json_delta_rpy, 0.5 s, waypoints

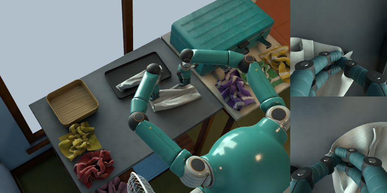R 600 -98 802, -3 1 -100, -100 2 3, 0, tips 0 -5 145, 12 3 147, -12 1 147. L 612 96 802, -2 1 -100, 100 -2 -2, 0, tips 0 6 146, 12 -4 147, -12 -3 147. Base. Camera -213 702 2466, 43 -29 -85, -53 -85 2

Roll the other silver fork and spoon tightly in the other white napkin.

{"right": {"position": {"x": -6.4, "y": -10.6, "z": 24.1}, "rotation": {"roll": -1.0, "pitch": -0.1, "yaw": 0.0}, "thumb": {"thumb_x": 0.0, "thumb_y": 25.4, "thumb_z": -15.5}, "index": {"index_x": 0.0, "index_y": -21.0, "index_z": -11.5}, "middle": {"middle_x": 0.0, "middle_y": -20.7, "middle_z": -11.9}}, "left": {"position": {"x": -7.5, "y": 2.6, "z": 24.6}, "thumb": {"thumb_x": 0.0, "thumb_y": -26.9, "thumb_z": -16.7}, "index": {"index_x": 0.0, "index_y": 21.1, "index_z": -11.6}, "middle": {"middle_x": 0.0, "middle_y": 22.5, "middle_z": -12.6}}, "base": {"forward": -0.1, "left": 0.0, "turn_left": 0.0}}
